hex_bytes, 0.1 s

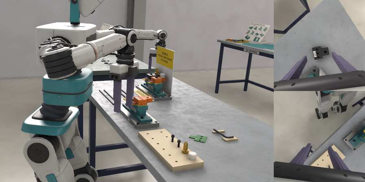R -32 393 1143, 0 100 0, 52 0 86, 70. L 164 474 2057, -1 100 -1, 99 1 -14, 100. Base. Camera 546, 1 28 96, 100 -5 0

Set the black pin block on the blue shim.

80080080080080080073980A8178417F07FC7D8382800800800
